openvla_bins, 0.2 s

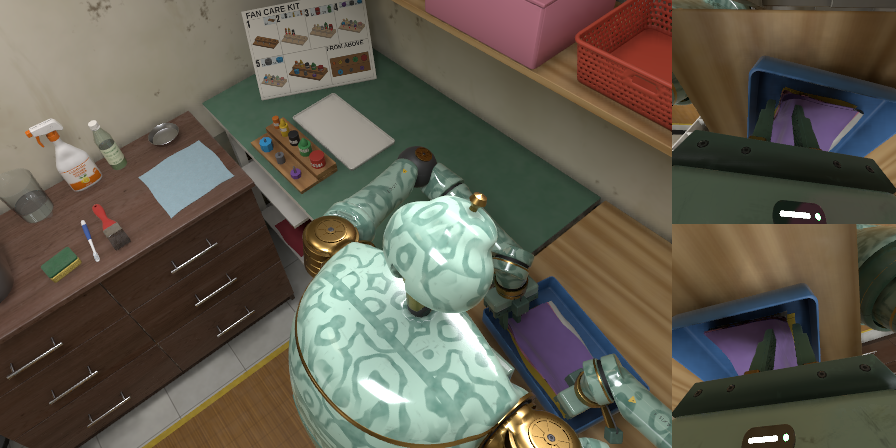R 496 377 1136, 9 50 86, -90 40 -14, 25. L 408 225 1270, 21 70 68, 90 -40 14, 24. Base. Camera 1237, -14 -60 -79

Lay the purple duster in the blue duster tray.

127 121 119 128 128 128 67 126 121 119 128 128 128 66 128 128 128
